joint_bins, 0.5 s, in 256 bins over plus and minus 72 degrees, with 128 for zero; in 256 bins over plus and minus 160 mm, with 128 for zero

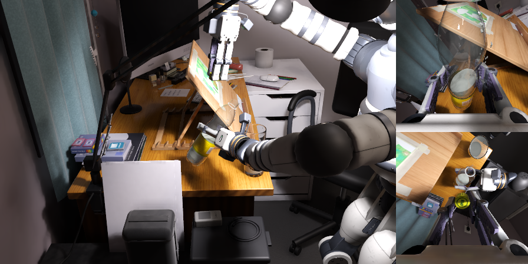R joints 129 20 96 74 104 103 -151, 458 -83 326, 17 5 -98, -47 88 -4, 30. L joints 105 25 57 103 -57 30 115, 476 -94 144, 49 -86 -12, -76 -36 -54, 54. Torso joints 426. Camera 465 815 608, 5 -89 -46, -100 -3 -5

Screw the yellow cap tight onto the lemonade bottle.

128 128 128 128 128 128 128 42 141 125 124 134 168 126 130 103 128
